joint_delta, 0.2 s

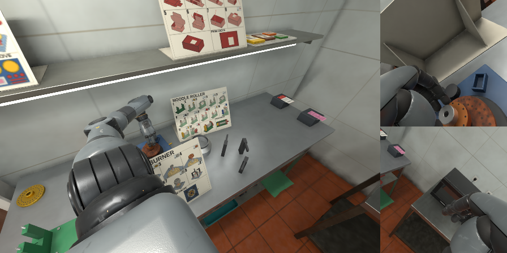R joints 45 99 -13 100 -85 83 -159, 511 -330 586, 0 0 -100, 100 0 0, 96, tips 17 -13 122, 29 106 123, 6 107 125, -18 107 121. L joints -9 66 10 51 98 -101 -133, 231 667 120, 1 0 -100, -3 100 0, 33, tips 16 -22 123, 26 -71 124, 6 -72 124, -13 -40 67. Torso joints 858. Base. Head 54 43. Camera 99 68 768, 43 60 -68, 81 -58 0

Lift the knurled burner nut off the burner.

R499501500500501500500500t500500500 L571508398498411438309501t500500500i500500501m500499500r500500500 B500500500
